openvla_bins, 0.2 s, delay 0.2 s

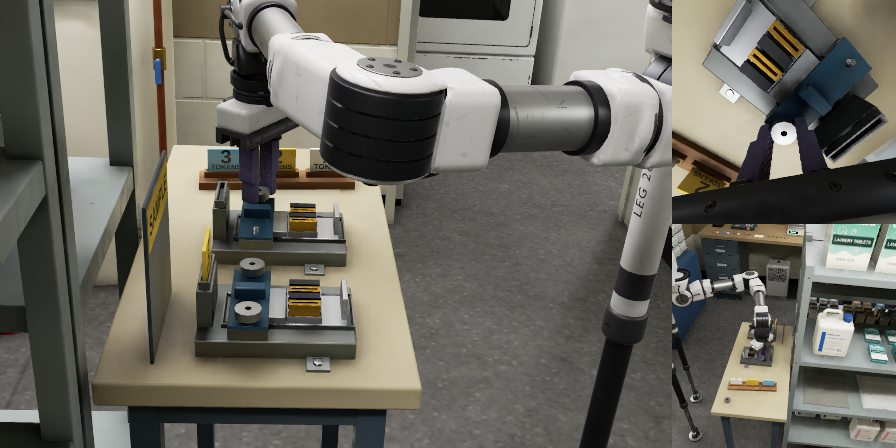R -97 -45 1110, -4 89 45, -54 35 -76, 25. Base. Camera 511, 5 -90 -44

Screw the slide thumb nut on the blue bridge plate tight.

128 128 128 131 74 101 94 128 128 128
